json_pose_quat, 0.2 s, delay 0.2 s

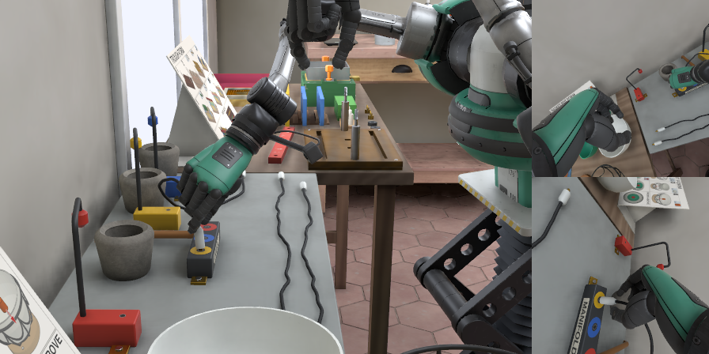R 568 66 935, 41 -24 -88, 51 86 0, 11, tips 14 28 124, 15 65 126, 7 43 70, -10 41 64, -21 39 58. L 419 270 1219, 0 0 -100, -100 0 0, 15, tips 15 -26 125, 15 -68 125, 6 -44 75, -10 -40 66, -21 -39 59. Base. Camera 580 1119 1343, -10 -95 -30, -99 11 -1
{"right": {"position": [0.568, 0.066, 0.935], "rotation": [0.235, 0.255, 0.936, -0.064], "gripper": 0.011, "thumb": [0.014, 0.028, 0.124], "index": [0.015, 0.065, 0.126], "middle": [0.007, 0.043, 0.070], "ring": [-0.010, 0.041, 0.064], "little": [-0.021, 0.039, 0.058]}, "left": {"position": [0.419, 0.270, 1.219], "rotation": [0.000, 0.707, -0.707, 0.000], "gripper": 0.015, "thumb": [0.015, -0.026, 0.125], "index": [0.015, -0.068, 0.125], "middle": [0.006, -0.044, 0.075], "ring": [-0.010, -0.040, 0.066], "little": [-0.021, -0.039, 0.059]}, "base": [0.000, 0.000, 0.000]}

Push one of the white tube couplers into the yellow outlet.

{"right": {"position": [0.571, 0.066, 0.935], "rotation": [0.236, 0.255, 0.936, -0.065], "gripper": 0.004, "thumb": [0.015, 0.032, 0.125], "index": [0.016, 0.059, 0.126], "middle": [0.006, 0.043, 0.075], "ring": [-0.010, 0.041, 0.065], "little": [-0.021, 0.039, 0.060]}, "left": {"position": [0.418, 0.271, 1.219], "gripper": 0.014, "thumb": [0.014, -0.026, 0.124], "index": [0.015, -0.067, 0.126]}}
